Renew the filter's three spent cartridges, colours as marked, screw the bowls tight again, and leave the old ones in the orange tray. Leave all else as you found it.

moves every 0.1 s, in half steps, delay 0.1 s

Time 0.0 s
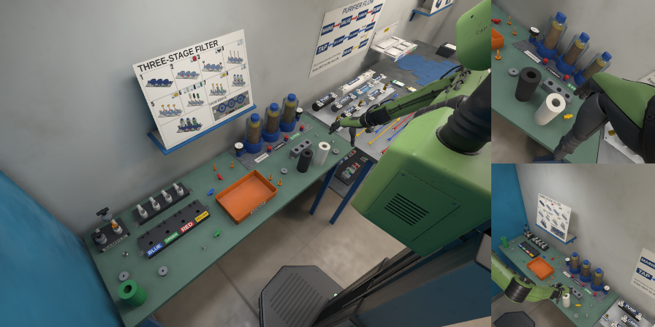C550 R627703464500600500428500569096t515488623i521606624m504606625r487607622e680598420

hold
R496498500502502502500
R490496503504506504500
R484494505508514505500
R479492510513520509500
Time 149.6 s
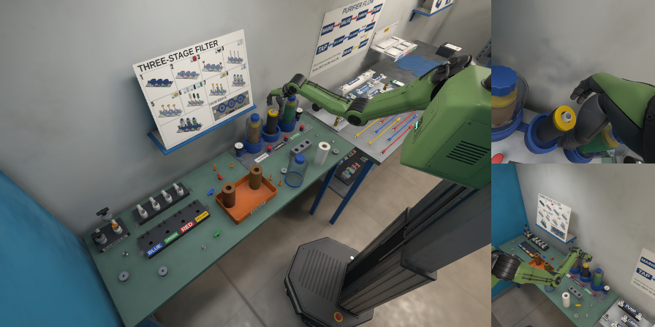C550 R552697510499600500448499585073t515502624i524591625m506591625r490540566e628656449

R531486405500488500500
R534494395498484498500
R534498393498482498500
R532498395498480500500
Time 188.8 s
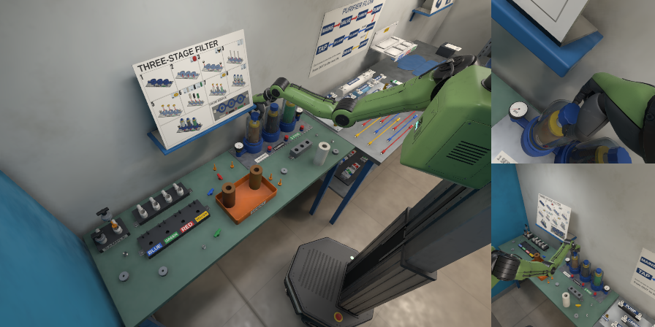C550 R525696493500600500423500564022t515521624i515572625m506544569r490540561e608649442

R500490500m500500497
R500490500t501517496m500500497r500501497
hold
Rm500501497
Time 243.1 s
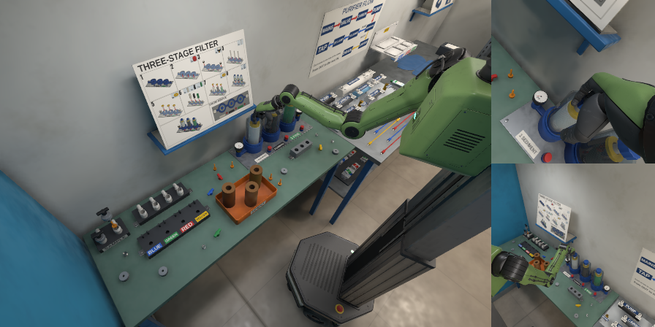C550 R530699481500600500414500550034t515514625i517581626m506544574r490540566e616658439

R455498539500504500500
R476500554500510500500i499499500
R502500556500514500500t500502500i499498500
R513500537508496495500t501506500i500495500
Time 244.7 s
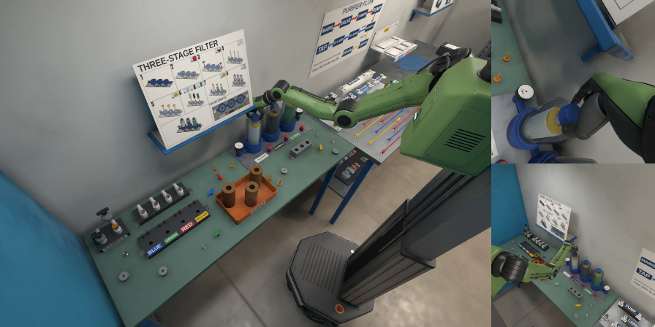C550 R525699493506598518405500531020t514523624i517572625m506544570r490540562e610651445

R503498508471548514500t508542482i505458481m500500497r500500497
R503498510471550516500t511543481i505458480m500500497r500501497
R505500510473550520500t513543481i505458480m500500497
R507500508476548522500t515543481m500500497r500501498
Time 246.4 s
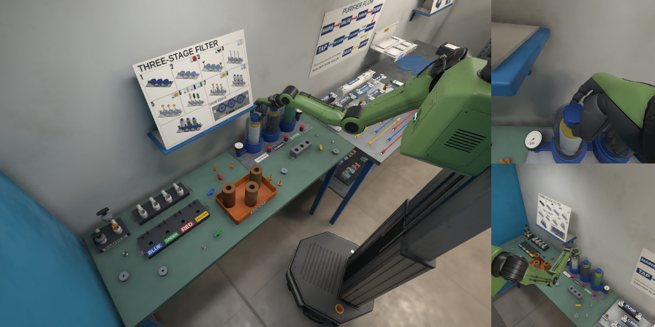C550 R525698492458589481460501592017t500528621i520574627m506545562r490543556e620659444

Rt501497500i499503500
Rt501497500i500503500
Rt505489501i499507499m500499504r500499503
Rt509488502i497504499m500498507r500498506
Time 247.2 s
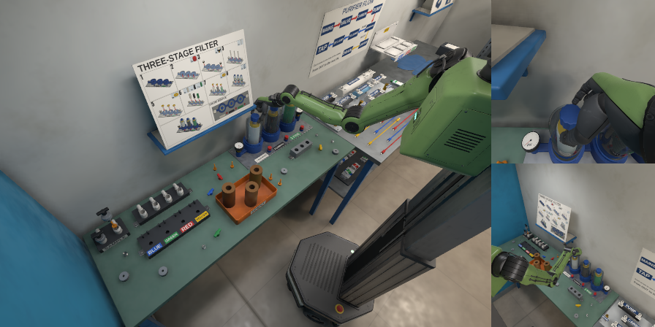C550 R525695494461590482458500591042t515507624i515584626m506543572r490540564e620658445

R537444489510484479500t500501500m500500502
R565456481510486479500r500500501
R584468476511486481500t500499500i500502499
R598478471511488481500t500490500i500511500
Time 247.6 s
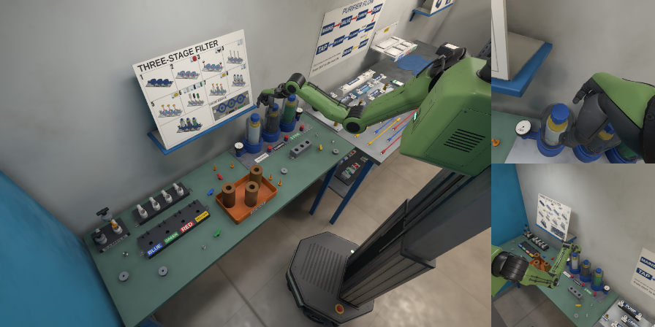C550 R538685491476596486449500586042t515508624i515586625m506543574r490540566e626661445

R600480471511488481500t500487500i500513500
R600482471511486481500t500490500
R598484471513486481500
R598484471513486481500
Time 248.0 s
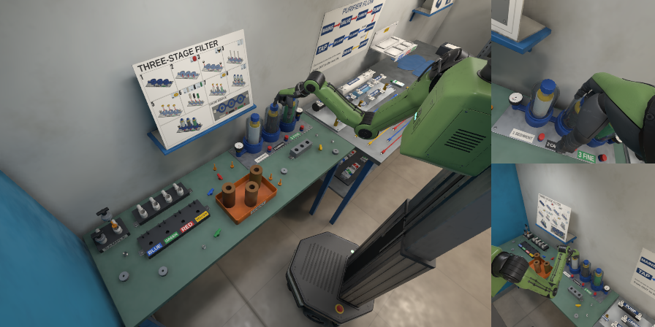C550 R560681485490599494441499581061t515495624i515599625m506543574r490540566e641667443

R598482471513488481500
R584484476509494485500
R567490481503504492500
R539496489
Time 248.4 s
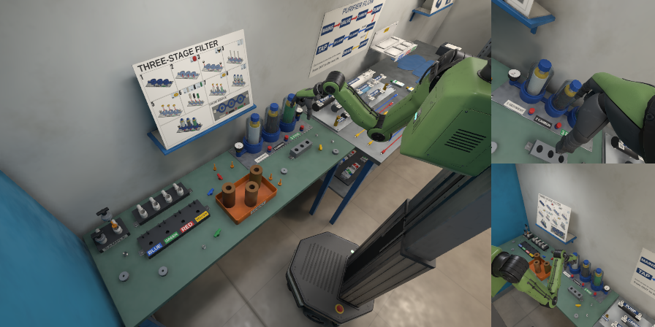C550 R578678480500600500438500578061t515495624i515599625m506543574r490540566e654669444

hold
R500500500
hold
hold
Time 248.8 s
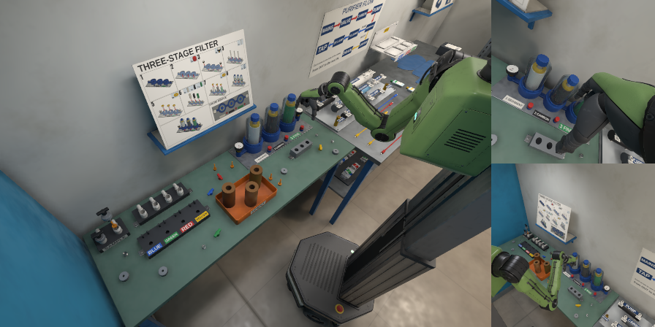C550 R580678480500600500439500579061t515495624i515599625m506543574r490540566e655669444

hold
hold
hold
hold
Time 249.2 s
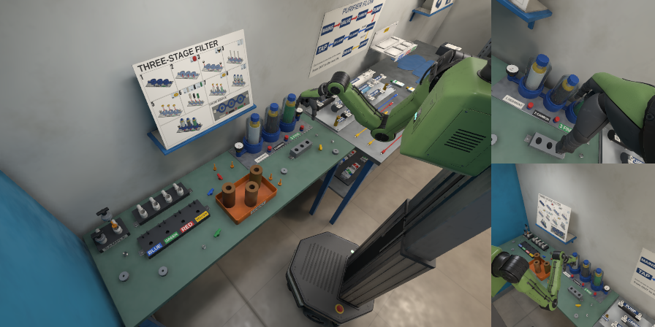C550 R580678480500600500439500579061t515495624i515599625m506543574r490540566e655669444

hold
hold
hold
hold
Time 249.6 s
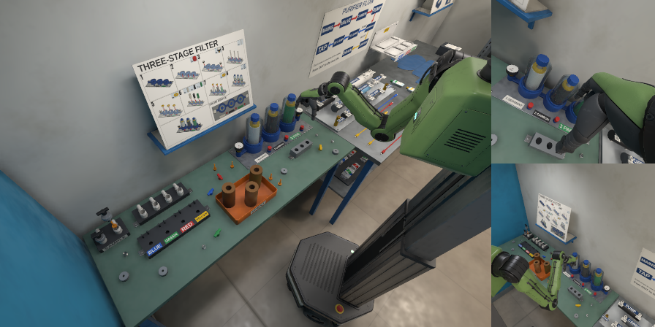C550 R580678480500600500439500579061t515495624i515599625m506543574r490540566e655669444

done
